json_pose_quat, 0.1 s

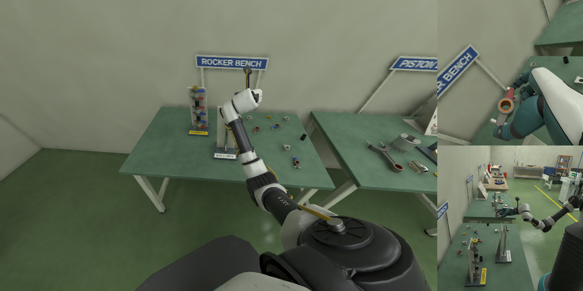R 632 -461 372, 91 -10 -39, -14 -99 -8, 52, tips 15 1 124, 14 91 125, 6 45 63, -10 43 56, -22 42 51. Base. Head -26 44. Camera 84 -37 703, 62 -32 -72, -44 -90 2
{"arm": {"position": [0.632, -0.461, 0.372], "rotation": [0.006, 0.831, -0.082, 0.550], "gripper": 0.052, "thumb": [0.015, 0.001, 0.124], "index": [0.014, 0.091, 0.125], "middle": [0.006, 0.045, 0.063], "ring": [-0.010, 0.043, 0.056], "little": [-0.022, 0.042, 0.051]}, "base": [0.000, 0.000, 0.000], "head": [-0.459, 0.762]}

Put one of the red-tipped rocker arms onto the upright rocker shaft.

{"arm": {"position": [0.631, -0.461, 0.372], "gripper": 0.037, "thumb": [0.017, 0.022, 0.124], "index": [0.017, 0.070, 0.125], "little": [-0.021, 0.041, 0.051]}, "base": [-0.005, 0.009, 0.008], "head": [-0.457, 0.762]}
